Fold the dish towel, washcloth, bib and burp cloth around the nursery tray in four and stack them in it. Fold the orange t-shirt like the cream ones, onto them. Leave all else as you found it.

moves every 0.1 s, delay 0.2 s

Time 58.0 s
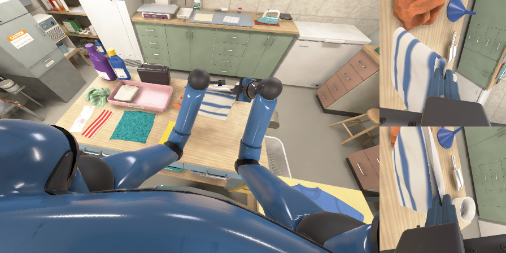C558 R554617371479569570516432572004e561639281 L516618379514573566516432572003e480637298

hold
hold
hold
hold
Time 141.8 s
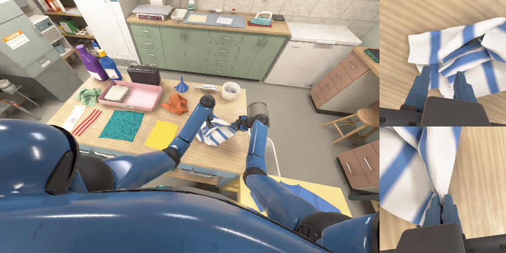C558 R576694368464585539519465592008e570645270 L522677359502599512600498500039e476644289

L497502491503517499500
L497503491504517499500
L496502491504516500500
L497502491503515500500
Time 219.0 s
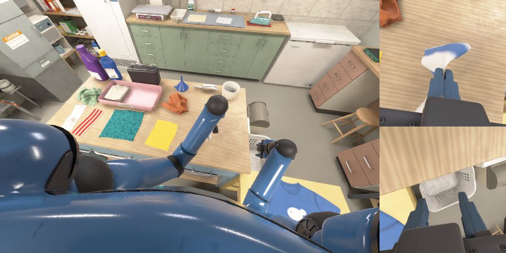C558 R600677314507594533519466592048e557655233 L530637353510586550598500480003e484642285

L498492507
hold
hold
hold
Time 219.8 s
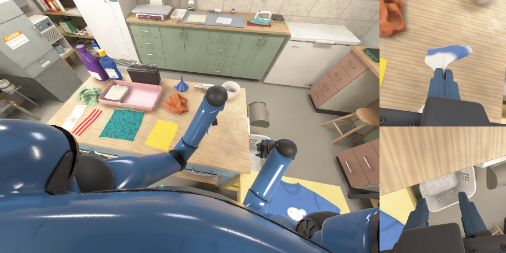C558 R599677314507594533519466592048e557655233 L529632358510585551598501481003e485640288

hold
hold
hold
hold
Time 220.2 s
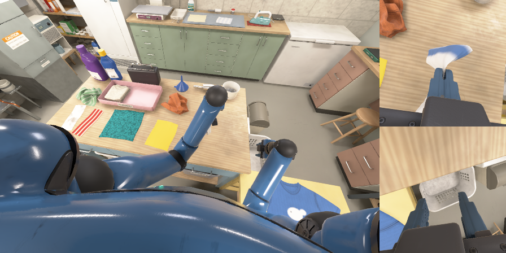C558 R599677314507594533519466592048e557655233 L529632358510585551598501481003e485640288

hold
hold
hold
hold
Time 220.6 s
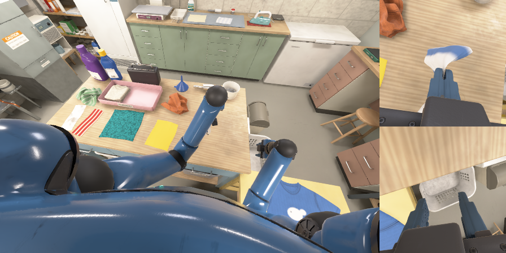C558 R599677314507594533519466592048e557655233 L529632358510585551598501481003e485640288

hold
hold
hold
hold
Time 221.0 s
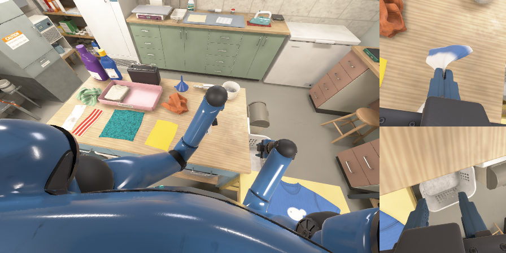C558 R599677314507594533519466592048e557655233 L529632358510585551598501481003e485640288

hold
hold
hold
hold
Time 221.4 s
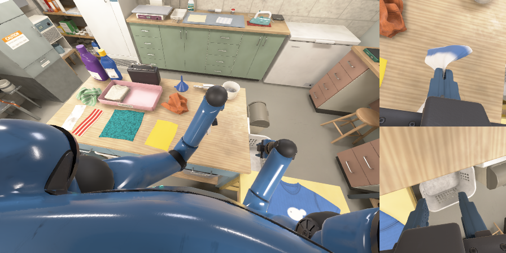C558 R599677314507594533519466592048e557655233 L529632358510585551598501481003e485640288

hold
hold
hold
hold
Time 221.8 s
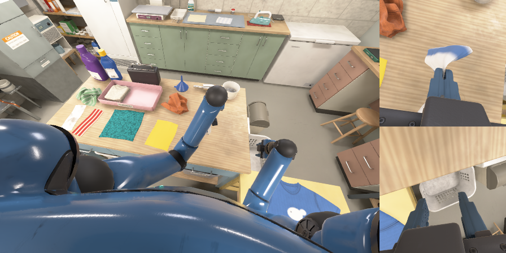C558 R599677314507594533519466592048e557655233 L529632358510585551598501481003e485640288

hold
hold
hold
hold
hold
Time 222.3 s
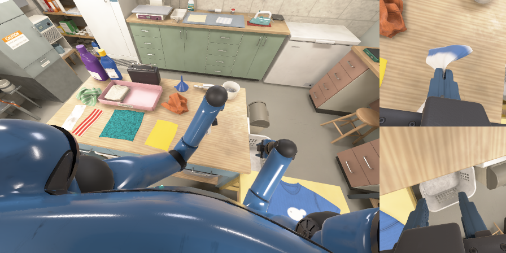C558 R599677314507594533519466592048e557655233 L529632358510585551598501481003e485640288

hold
hold
hold
B500504500
B500511500
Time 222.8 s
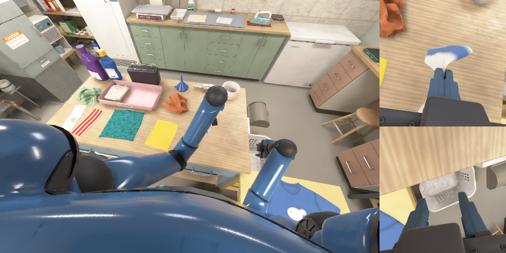C558 R599677314507594533519466592048e557655233 L529632358510585551598501481003e485640288

B500519500
B500527501
B500535501
L495500501500501499500 B500541501
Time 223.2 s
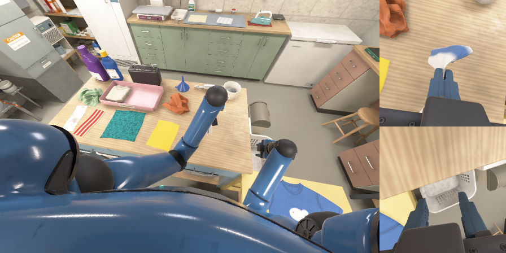C558 R599677315507594533519466592048e554655234 L529632358509585551598501481003e481640289

B500546501
B500551501
B500555501
B501559501
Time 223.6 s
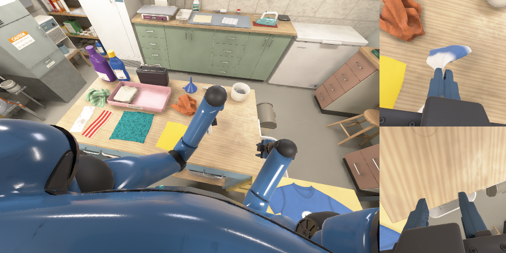C558 R599677314507594533519466592048e554655234 L529632358510585551598500480003e481640289

B501561501
B500562502
B500562502
L500499499 B500561501
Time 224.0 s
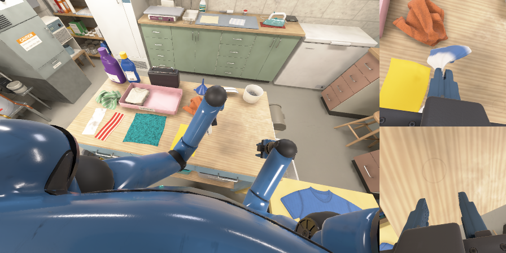C558 R599677314507594533519466592048e554655234 L529633358510585551598500480003e481640289

B500560501
B500558501
B500553501
B500548501
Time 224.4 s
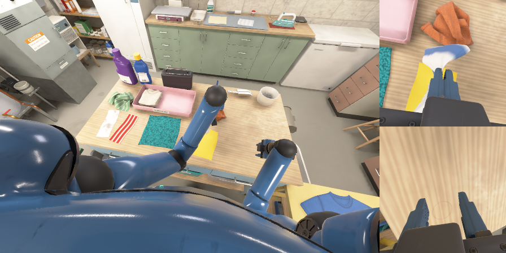C558 R600677314507594533519466592048e554655234 L529632358511585551598500480003e482640289

B500543501
B500537501
B500530501
B500522501
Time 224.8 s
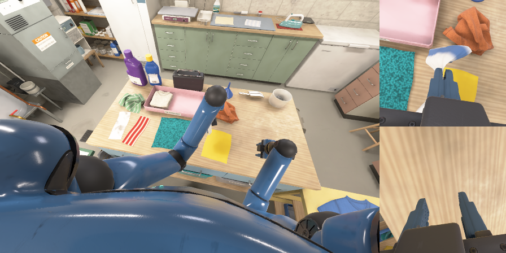C558 R600676314508594533518466592048e558655233 L529632358511585551598500480003e485640288

B500515500
B500507500
hold
hold
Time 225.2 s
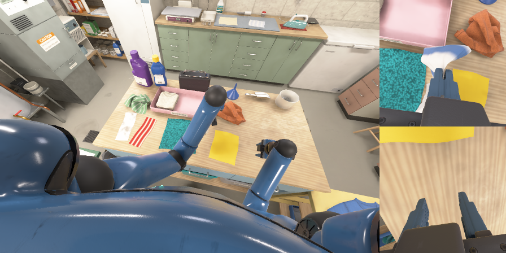C558 R600676314508594533518466592048e558655233 L529632358511585551598500480003e486640288

hold
hold
hold
hold
